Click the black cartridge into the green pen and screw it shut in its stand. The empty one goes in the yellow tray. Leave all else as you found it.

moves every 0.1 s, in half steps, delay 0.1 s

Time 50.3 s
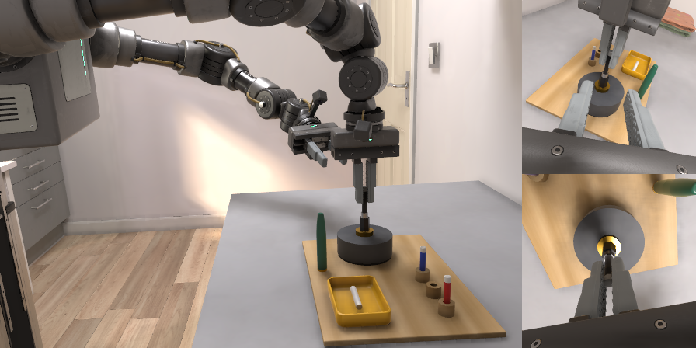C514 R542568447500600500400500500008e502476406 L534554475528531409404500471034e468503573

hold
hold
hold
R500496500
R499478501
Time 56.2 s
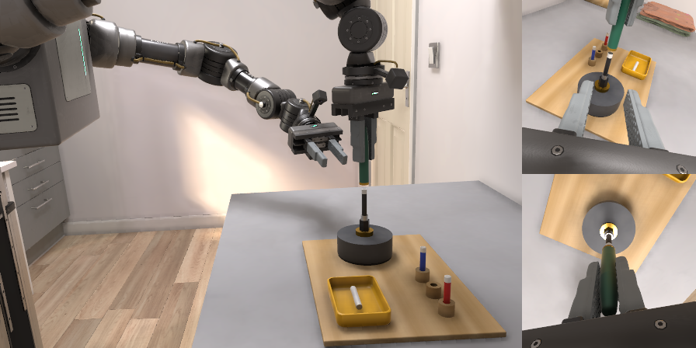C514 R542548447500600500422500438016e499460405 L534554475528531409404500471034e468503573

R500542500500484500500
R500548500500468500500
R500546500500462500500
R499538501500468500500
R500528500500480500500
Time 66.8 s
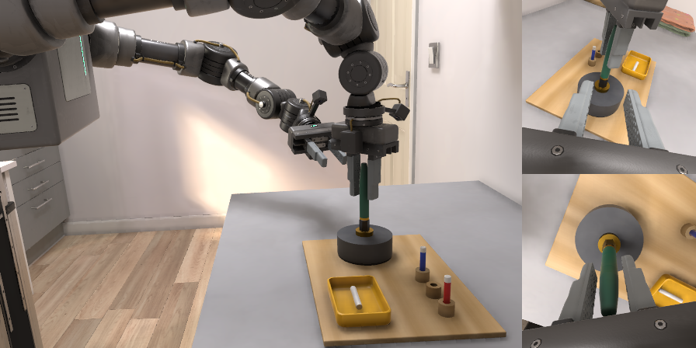C514 R542565446500600500581500441028e501470407 L534554475528531409404500471034e468503573

R499500499500376500500e499492501
R500500500500378500500
R500500500501378499500e500500497
R500498500501376499500e500500497
R499500499500374500500e500502497
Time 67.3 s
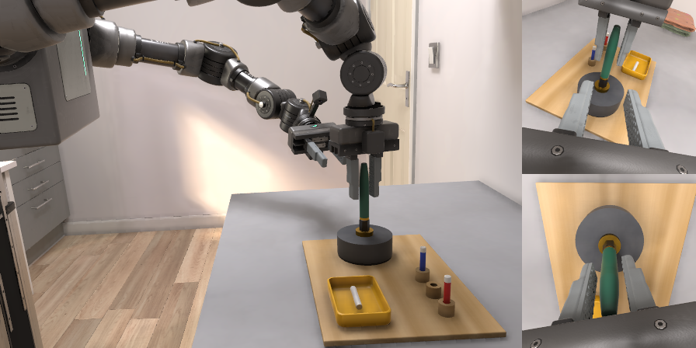C514 R542565447500600500589500545028e501469407 L534554475528531409404500471034e468503573

R500498500500376500500e500498503
R500500500500378500500e500500500
R500500500500378500500e500502497
R500500500500376500500e500504497
R500498500501376499500e500500497
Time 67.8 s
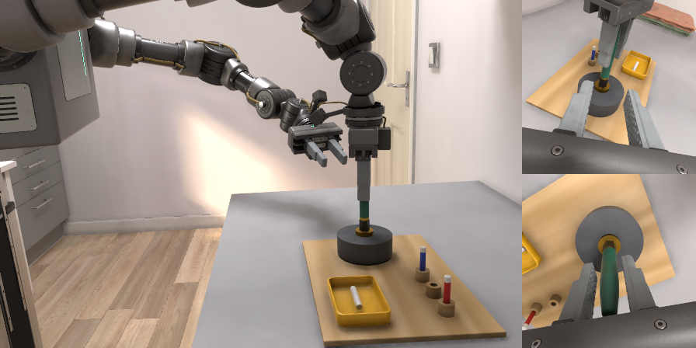C514 R542565446499600500501500600028e501469408 L534554475528531409404500471034e468503573

R500500500501376499500e500498500
R500500500500376500500e500500500
R500500500500376500500e500502500
R500500500500376500500e500500500
R500500500500384500472e499494501
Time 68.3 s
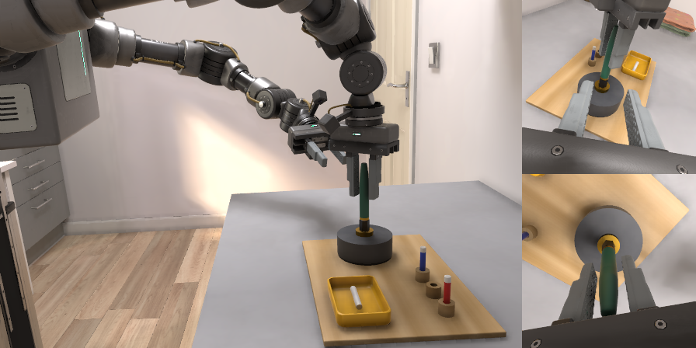C514 R542565447500600500412500547028e501469408 L534554475528531409404500471034e468503573

R500498500500424500500
hold
hold
hold
hold
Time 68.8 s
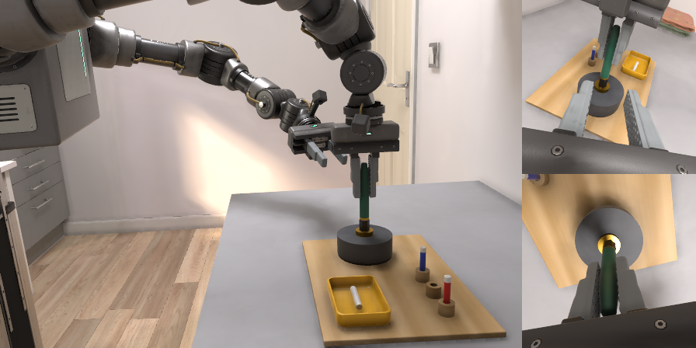C514 R542565446500600500400500504016e501468408 L534554475528531409404500471034e468503573

R499500501500508500500
R499500501500548500500
R499500501500592500500
R499500501500618500500
R500500500503626500500
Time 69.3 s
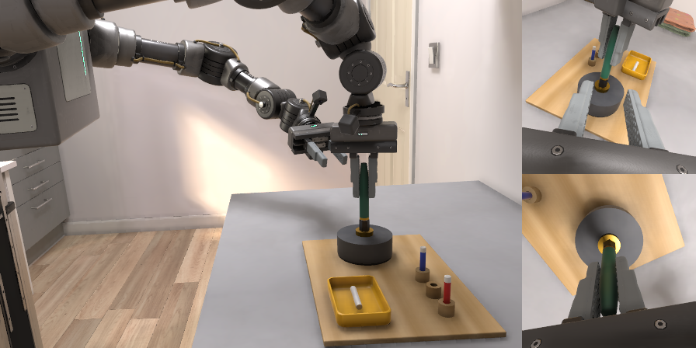C514 R542565447500600499411501545016e501472407 L534554475528531409404500471034e468503573

R500500500503624500500
R500502500500622500500e502516493
R499500501500624500500e500504497
R499500501500624500500e500502497
R500500500500622500500e500500500
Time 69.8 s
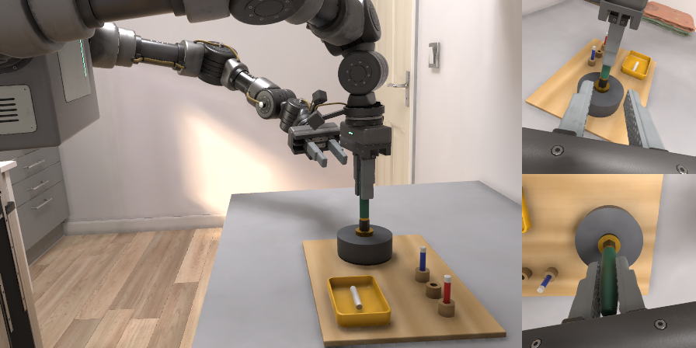C514 R542565446500600500500500600016e502475405 L534554475528531409404500471034e468504574

R500500500500624500500e500498500
R500500500500624500500e500500500
R500500500500624500500e500500500
R500500500500624500500e500500500
R500500500500624500500e500500500
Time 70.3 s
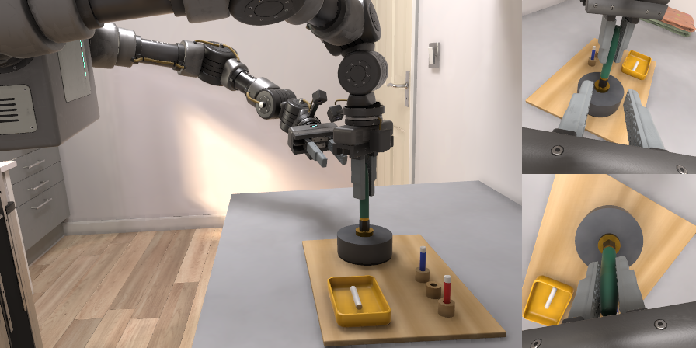C514 R542565447500600500589500546016e502475405 L534554475528531409404500471034e468503573

R499500499500622500500e500502497
R499500499500622500500e500500500
R499500499500624500500e500500500
R500500500500624500500e500500503
R500500500500624500500e500500503
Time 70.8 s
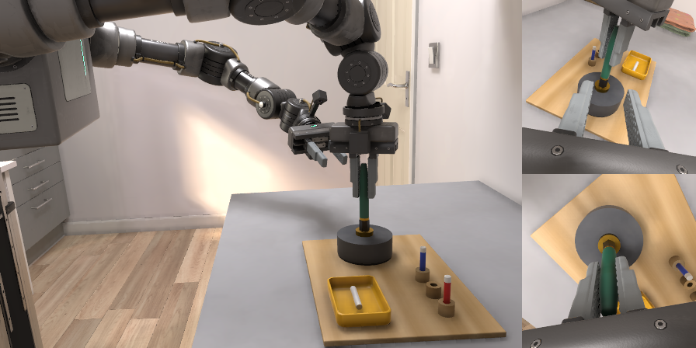C514 R542565447500600500581500442016e502475405 L534554475528531409404500471034e468503573

R500500500501624501500
R499500499501624501500e500506500
R497502500500616500512
R497500500500574500500
R497500500500528500500
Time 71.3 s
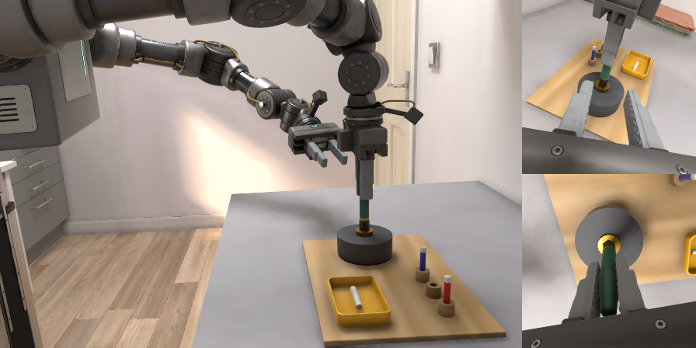C514 R542565446500600500491500400021e502477404 L534554475528531409404500471034e468503573

hold
R500502500500492500500
R501500501500452500500
R501500501500406500500e498478510
R500498500500382500500
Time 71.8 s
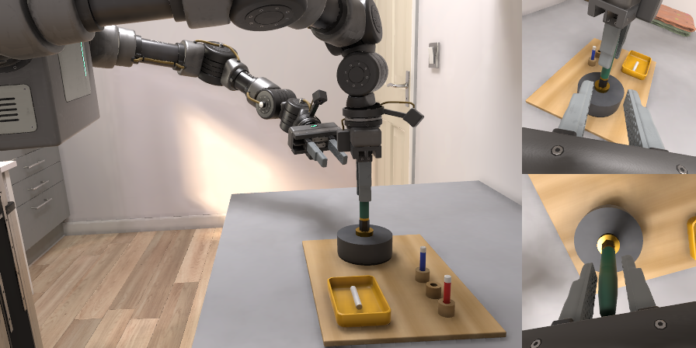C514 R542565447500600500507500400028e502476405 L534554475528531409404500471034e468503573

R499498499500378500500
R499500499500376500500e495468510
R500498500500374500500
R500498500500376500500e497480508
R499498501500376500500e500498503
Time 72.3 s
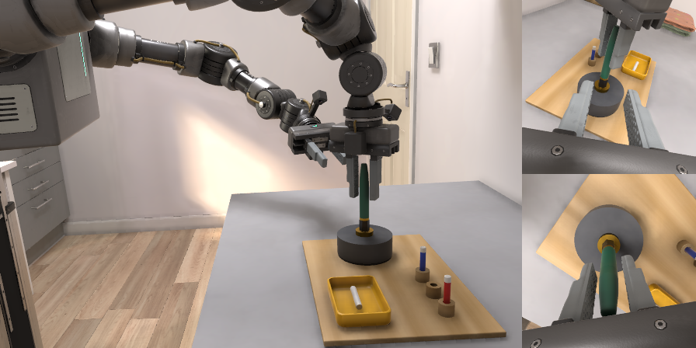C514 R542565446500600500592500460028e501469407 L534554475528531409404500471034e468503573

R500500500500376500500e501508499
R500500500500378500500
R501500499500378500500e499494501
R500500500500376500500e500500500
R500500500500376500500e500504497
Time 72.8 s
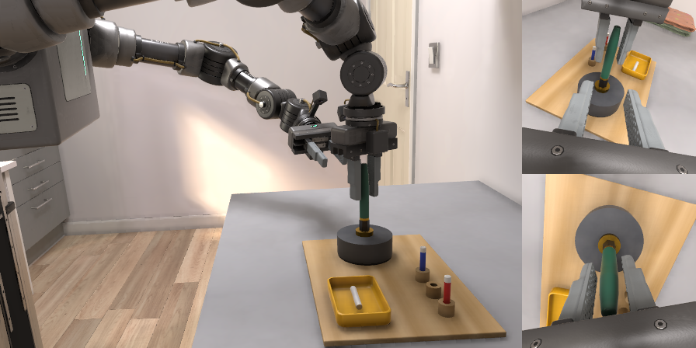C514 R542565446500600500578500563028e501469408 L534554475528531409404500471034e468503573

R500500500500376500500e500502500
R500500500500378500500e499496499
R500498500501378499500e500498497
R499498501501376499500e500498497
R499500499500376500500e500502497
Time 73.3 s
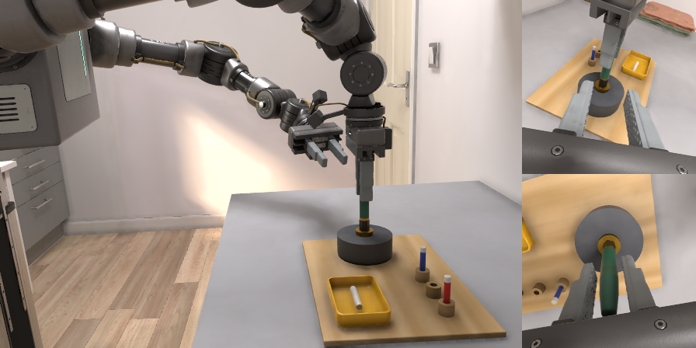C514 R542565447500600500480500598028e501469407 L534554475528531409404500471034e468503573

R500500500500374500500e500500500
R500500500500376500500e500500500
R500500500500378500500e500500500
R500500500500384500472e500500500
R500500500500426500500
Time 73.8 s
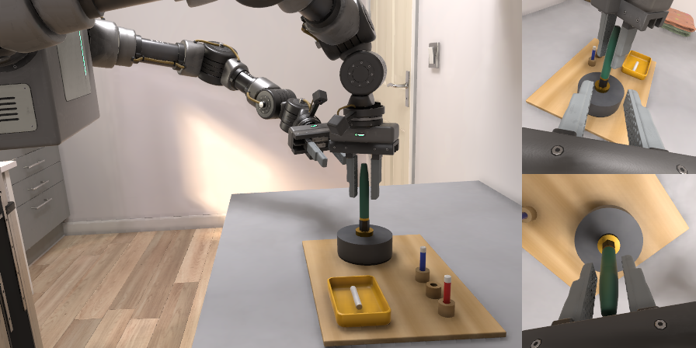C514 R542565446500600500404500527028e501469408 L534554475528531409404500471034e468503573

R500500500500470500500
R497500500500494500500
hold
hold
R500498500
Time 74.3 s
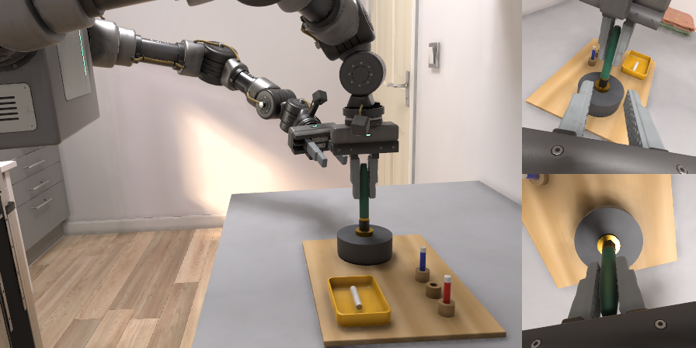C514 R542565446500600500400500504016e501468408 L534554475528531409404500471034e468503573

hold
hold
hold
R500500500500548500500
R500500500500596500500
R500500500500620500500
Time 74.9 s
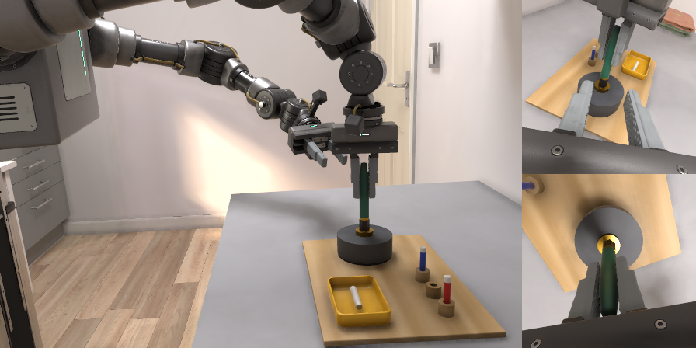C514 R542565447500600500406500535016e501471407 L534554475528531409404500471034e468503573

R500500500500622500500
R500500500500624500500
R500500500500624500500e502516493
R499502499500624500500e500504497
R497500500500622500500
